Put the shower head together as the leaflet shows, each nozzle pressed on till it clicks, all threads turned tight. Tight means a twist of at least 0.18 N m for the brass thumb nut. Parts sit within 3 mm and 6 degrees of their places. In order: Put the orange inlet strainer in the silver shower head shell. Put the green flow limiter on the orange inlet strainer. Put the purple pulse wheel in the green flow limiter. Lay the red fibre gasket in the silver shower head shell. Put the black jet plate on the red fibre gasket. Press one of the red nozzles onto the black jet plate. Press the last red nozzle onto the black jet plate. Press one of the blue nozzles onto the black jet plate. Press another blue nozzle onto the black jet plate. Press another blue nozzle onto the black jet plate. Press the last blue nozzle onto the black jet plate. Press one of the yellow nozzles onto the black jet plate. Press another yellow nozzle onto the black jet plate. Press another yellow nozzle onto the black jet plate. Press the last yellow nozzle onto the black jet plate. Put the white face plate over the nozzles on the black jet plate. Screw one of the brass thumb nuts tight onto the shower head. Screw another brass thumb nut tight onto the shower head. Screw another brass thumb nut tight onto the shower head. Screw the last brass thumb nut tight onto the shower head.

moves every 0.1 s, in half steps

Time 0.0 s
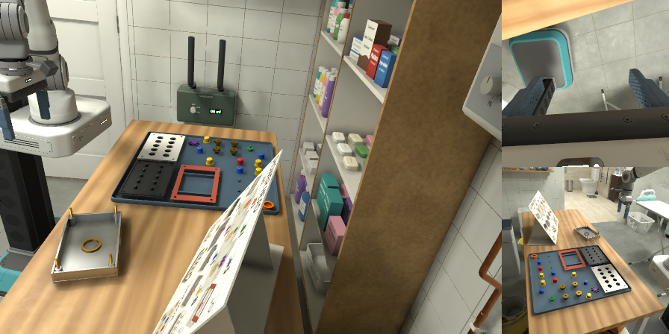C530 R380600448500600500483500401110e350503527

hold
B503500506
B512500521
R503500500 B521501542
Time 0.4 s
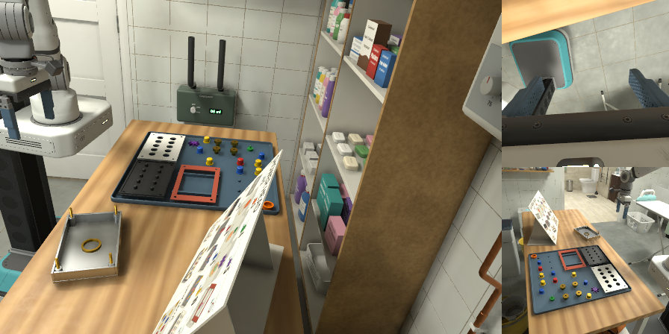C530 R385600449500600500485500401110e353503527

B527501557
R503500500 B528500565
R500500500 B523501560
B513501546
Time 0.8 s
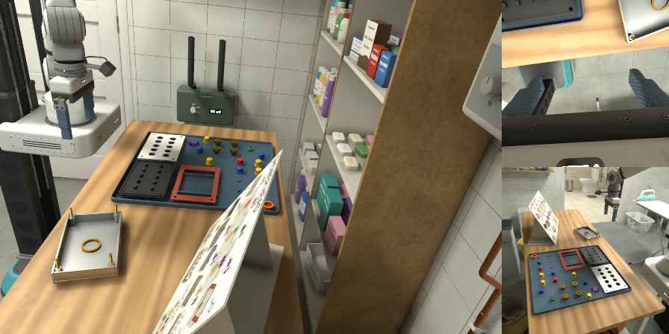C530 R409600455500600500497500400110e366503529

hold
hold
R497500499
R499500498
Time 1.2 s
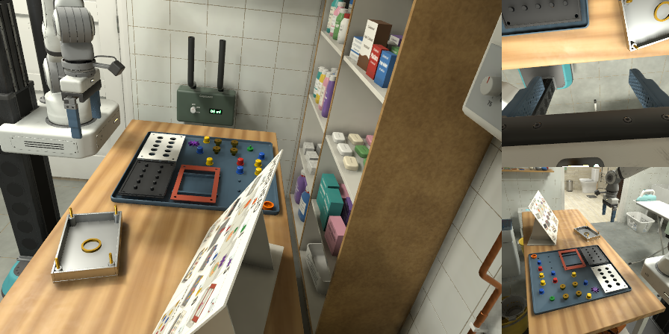C530 R410600456500600500500500400110e368503529

hold
hold
R533508502500506500460 B500500500
R568518503499514498460
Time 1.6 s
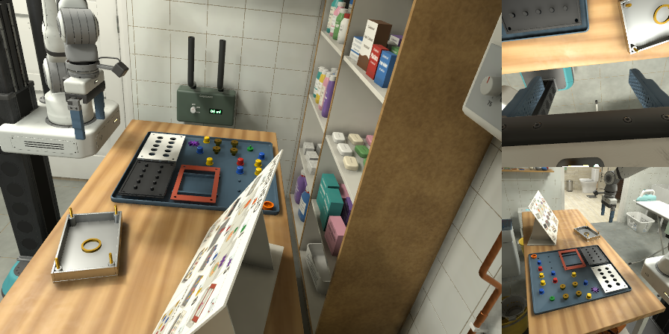C530 R415601456500600500497500400110e369503528

R596526504499518498460
R601528505501520497500
R606530505500522496460
R609530503500522496460
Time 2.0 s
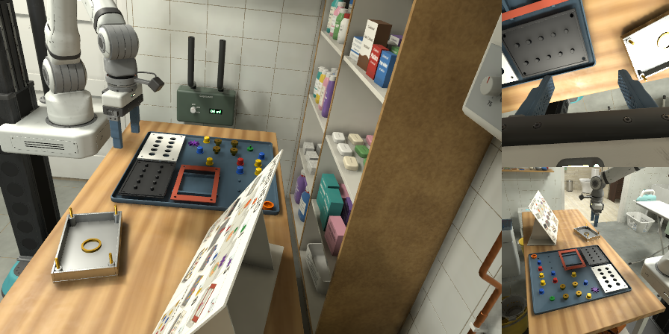C530 R436607457502600500482500402078e380507522

R608528504499522498460
R608530504499522498463
R608530504500522496500
R608530504500522496500
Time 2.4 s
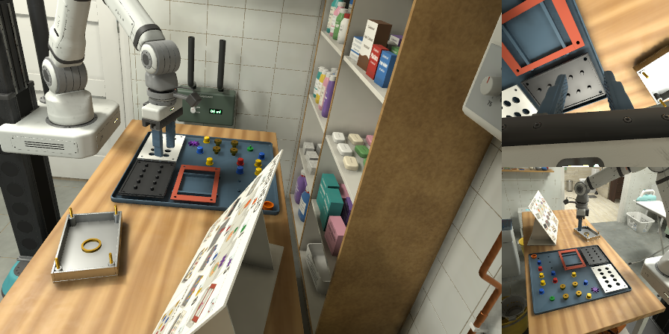C530 R459614458503600499466500406042e394514516

R605530503498522497500
R606530505498522497500
R608530504498522497500
R607532502498522497500
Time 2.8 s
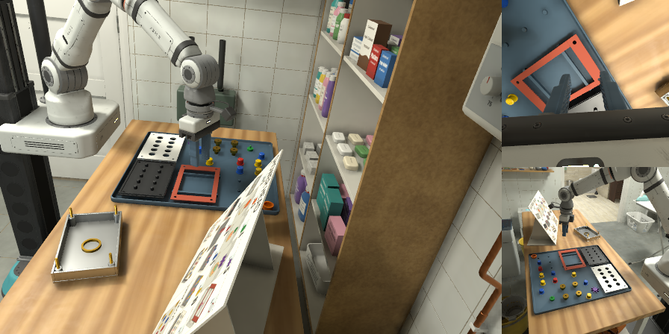C530 R482620459504600497451500413036e408524512

R607532502498522497500
R606532505500522496500
R606532505498520497500
R605534503498520497500
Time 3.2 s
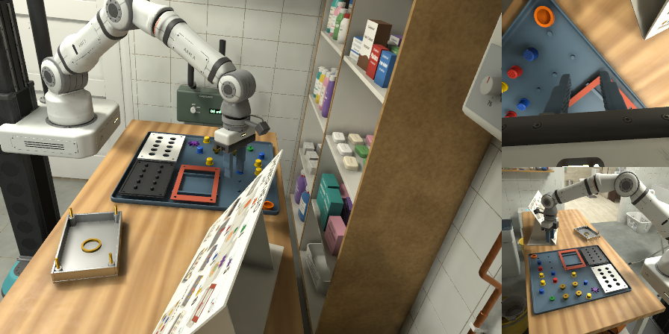C530 R504627460505600496438500421036e423539509

R602536502498522497500
R598536503499522498500
R583534501499518498500
R565532502498514497500
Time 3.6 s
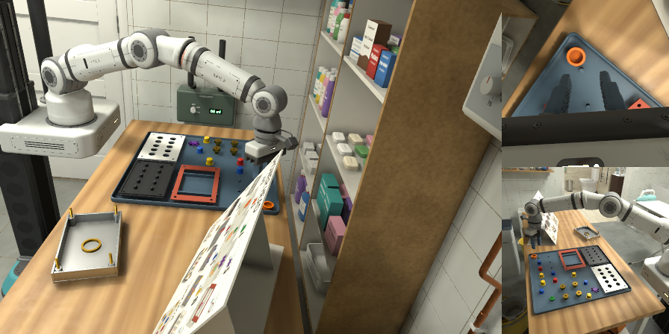C530 R523635461505600494427500431036e438562507

R535518501
R512504500499502498500
hold
hold
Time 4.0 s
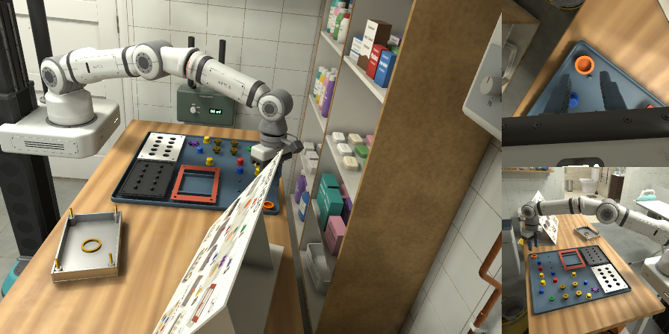C530 R526636461506600493426500433036e441569507

R499536503
R498570505
R497570504
R500542500
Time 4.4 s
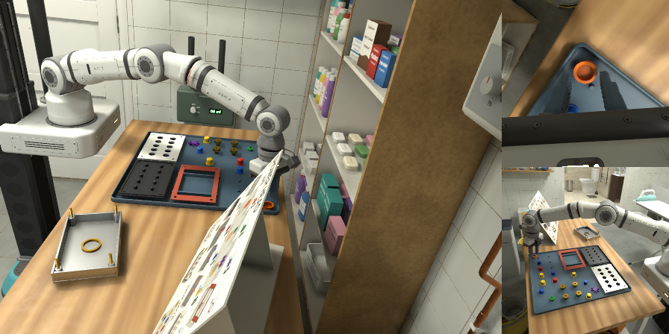C530 R526648462506600494426500433036e441571507

R500520500
R500514500
hold
hold
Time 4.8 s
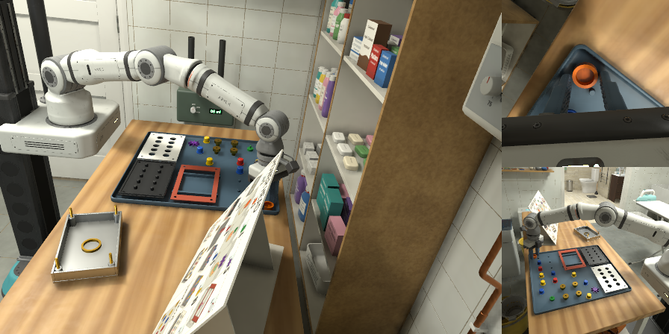C530 R526650462506600493426500433036e442573507

hold
hold
R500500500500500500492
hold
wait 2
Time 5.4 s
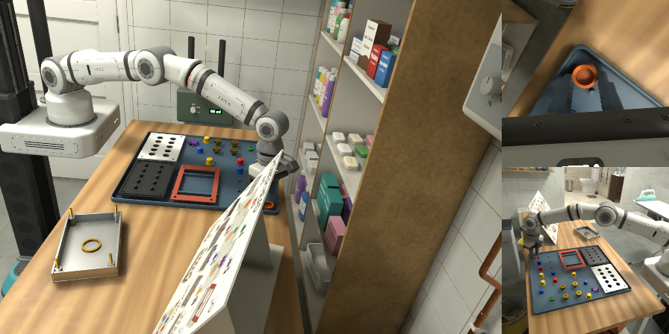C530 R526650462506600493426500433031e442573507

hold
hold
R500462500
R494430497
R463422484500504500500
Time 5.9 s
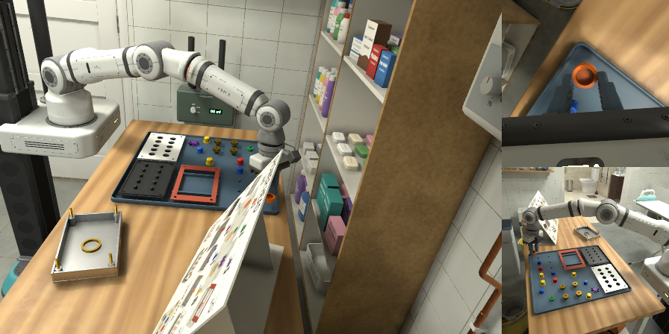C530 R525641461506600493426500433031e441569507

R431444467500510500500
R410462454500512500500
R399476451500514500500
R396486450500514500500
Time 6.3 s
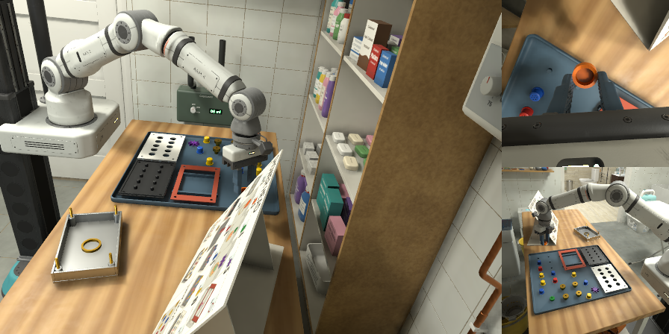C530 R506634452506600493420500440031e430551505

R396488450500514500500
R396490448501514502500
R396492448501516502500
R396494448500516500500
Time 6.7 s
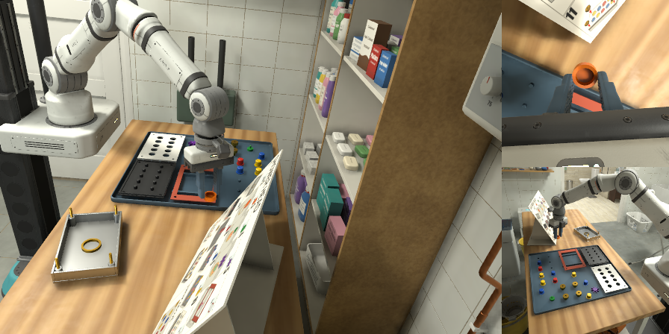C530 R484632441505600493414500449031e417539501

R396494450500514500500
R396496450501514502500
R397498448499514503500
R397498448498514501500
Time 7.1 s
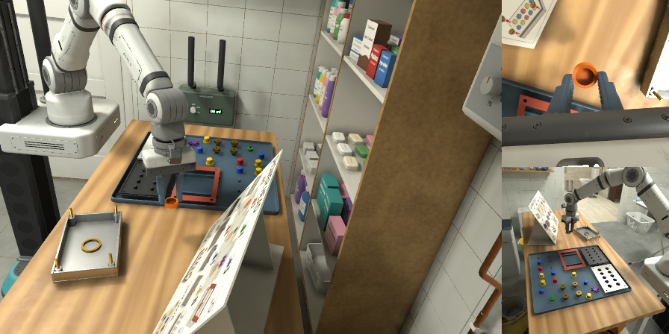C530 R462632430504600492409500458031e406532497

R396498450500514500500
R396500450500516500500
R396502448501516502500
R398504449501514502500
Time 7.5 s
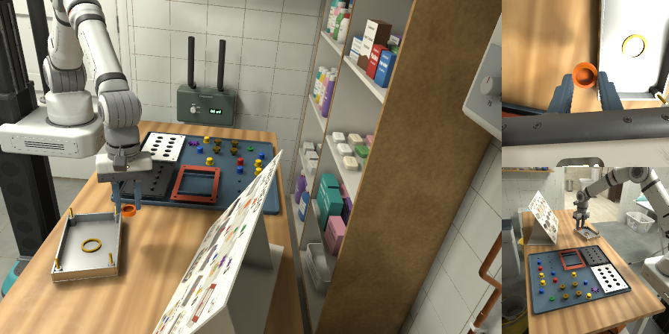C530 R440632419503600492405500469031e395529493

R402506452500512500500
R415510458498512501500
R434514468498510501500
R462512482
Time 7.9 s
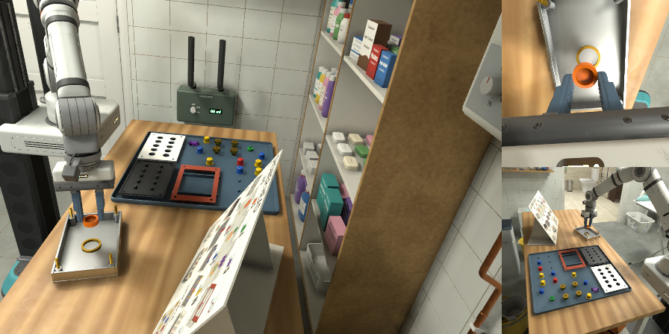C530 R424634411503600491403500476031e387529488

R487504493
hold
hold
R504524495
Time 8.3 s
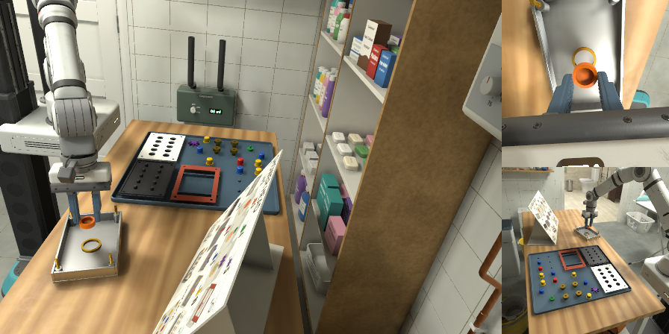C530 R424635411502600491403500476031e387529488

R506548494
R506558494501502502500
R502550499
R500536500
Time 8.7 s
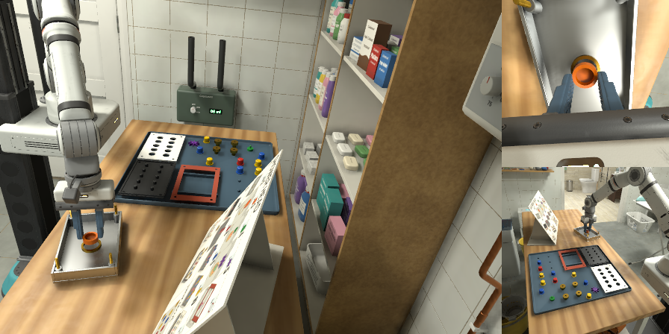C530 R425646410501600492403499477031e389534483

R500526500
R500518500
R500512500
R500506500
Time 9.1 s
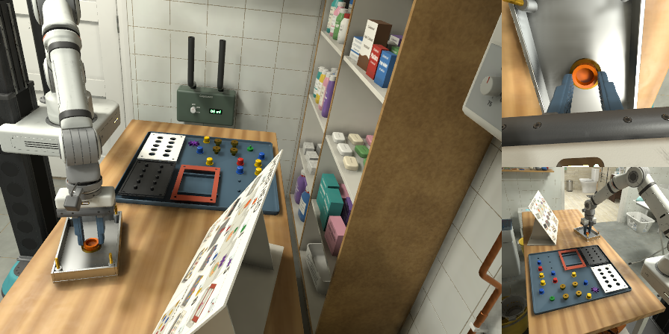C530 R425649410502600491403500477031e390536482

hold
hold
R500502500500500500507
hold
hold
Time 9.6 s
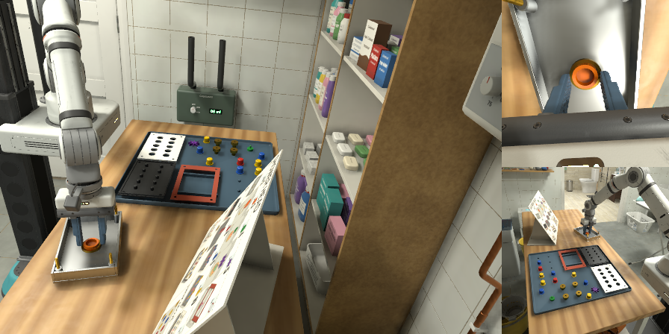C530 R425650410502600491403500477038e390536482

hold
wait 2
R500468512
R502438529
R518428556
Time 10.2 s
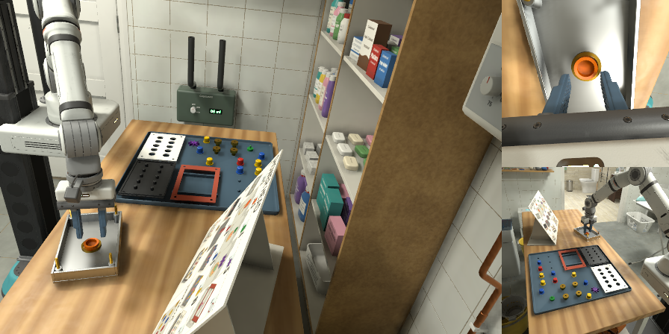C530 R425643412502600491403500477038e389532485

R535444579502500499500
R549462592503500501500
R552472597503500501500
R555480598503498501500
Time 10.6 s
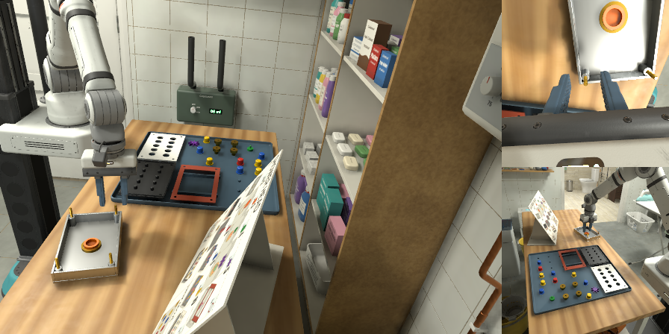C530 R434634431502600492403500477038e391522498

R558484596
R560488595503500501500
R561492597504500500500
R561494597
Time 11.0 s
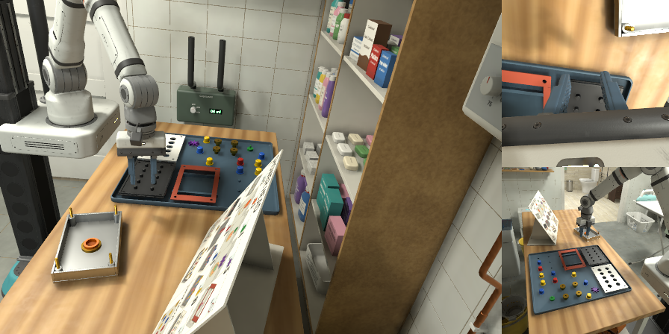C530 R446632451501600494403500476038e395517509

R561496597
R563496596
R561498597503500501500
R562500594
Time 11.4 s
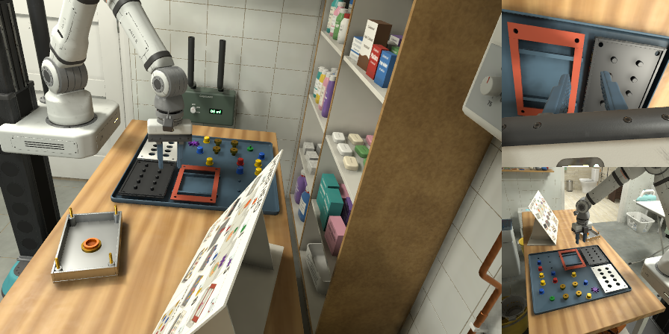C530 R459631472501600494403499476038e399516519

R563502593504500500500
R564502595
R564504595
R564504595
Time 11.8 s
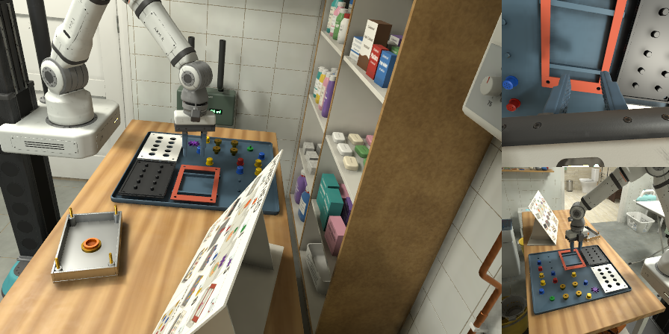C530 R473631492501600496403500476038e406516526

R563504593503498501500
R563506593
R565508592504500500500
R568508593
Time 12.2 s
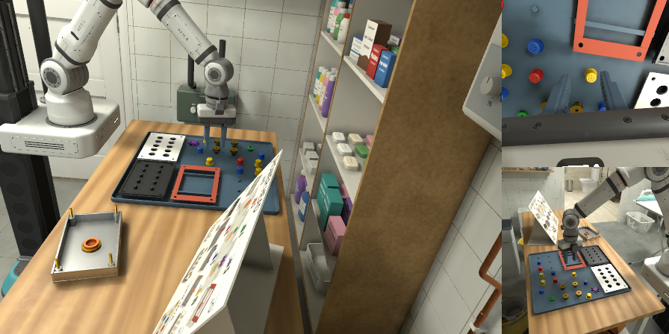C530 R486633511500600497403499476038e414520534

R567508591
R567510591
R567510591502500499500
R568512588
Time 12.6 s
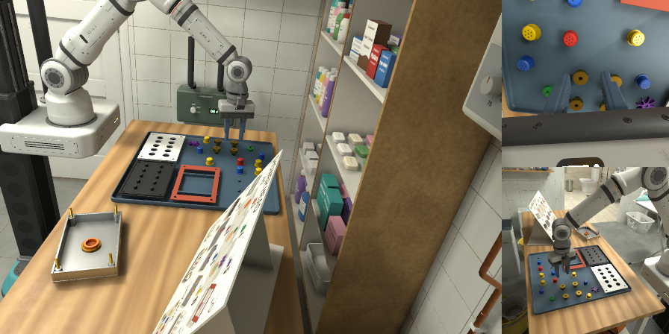C530 R500635531500600498403499476038e423526542

R568514581504498500500
R562518566
R551518547
R531510526
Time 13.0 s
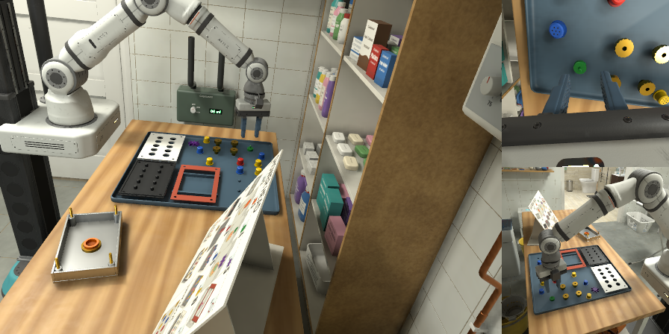C530 R513638545500600500403500475038e432535548

hold
hold
hold
hold
hold
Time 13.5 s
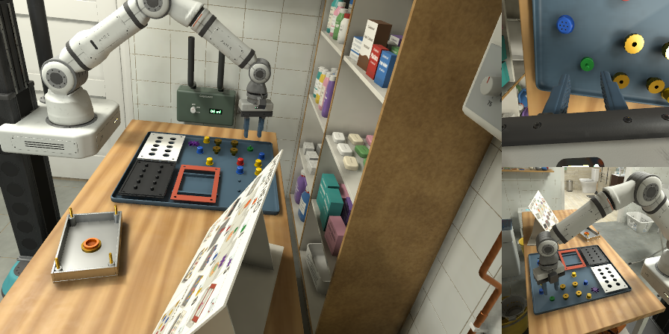C530 R515639546500600500403500475038e433536549

R498524497500500500479
R495546496
R496550497
R498534501
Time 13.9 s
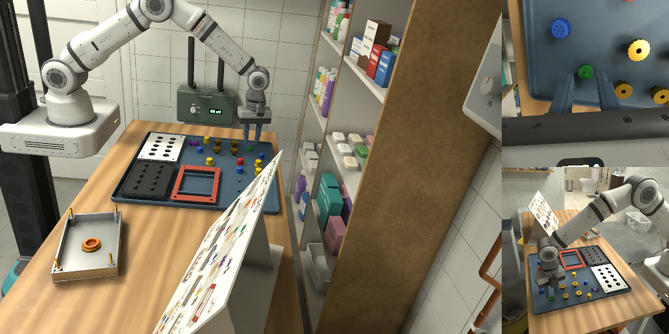C530 R514646546500600500403500475024e435538548

R500520500
R500514500
R500508500
hold
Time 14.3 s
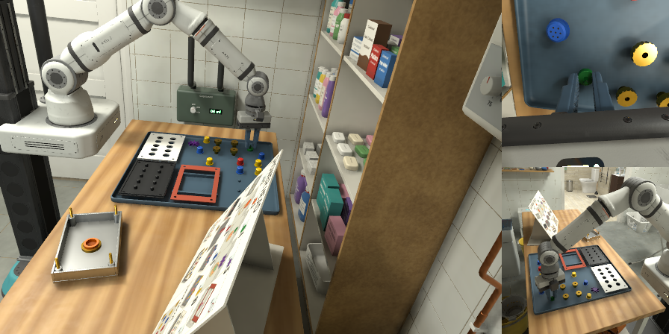C530 R514649546500600500403500475017e436540548

hold
hold
R500500500500500500483
hold
hold
